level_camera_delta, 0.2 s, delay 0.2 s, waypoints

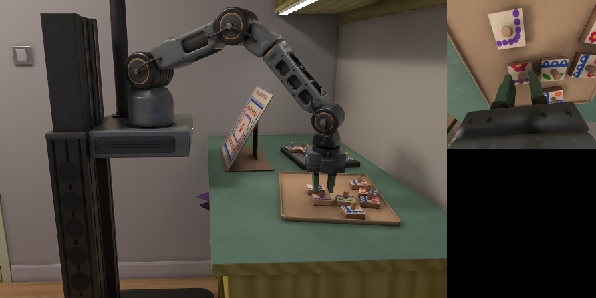R 268 351 989, 1 99 10, 100 0 -9, 28. Base. Camera 406, 0 24 97, 100 0 0

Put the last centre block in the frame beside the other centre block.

R500514500500500500500 B500500500
